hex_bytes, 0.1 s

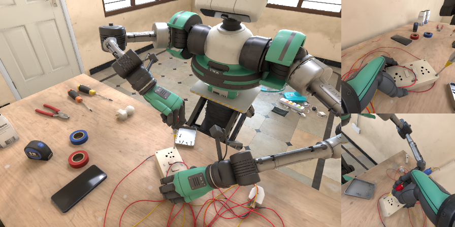R 17 413 464, 14 99 -2, 90 -13 -42, 0, tips 23 40 122, 25 57 126, 4 49 122, -10 41 57, -19 34 62. L 27 534 352, -23 83 52, 92 1 39, 70, tips 15 -4 125, 22 -88 126, 4 -89 125, -12 -90 121, -28 -85 109. Camera 562, 1 63 78, 100 -1 0

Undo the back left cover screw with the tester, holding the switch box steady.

7FD7FE7FF81684C5E9FFF8008008008008008008008008008008008008008008008008008008008008006DA800800800800800800800800800800800800800800800
